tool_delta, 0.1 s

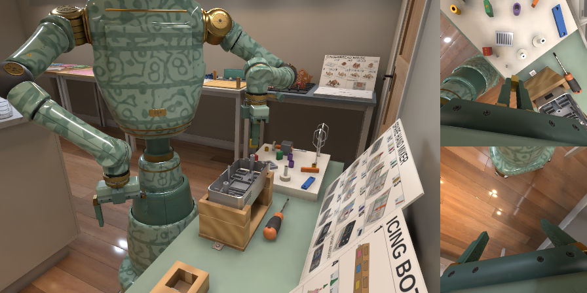R -281 509 679, 0 100 0, 96 0 29, 110. L 110 327 844, -1 100 0, 20 0 -98, 13. Base. Camera 1283, 0 38 92, 100 0 0

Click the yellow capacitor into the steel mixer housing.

R500500500 L481528488500500519488 B500500500
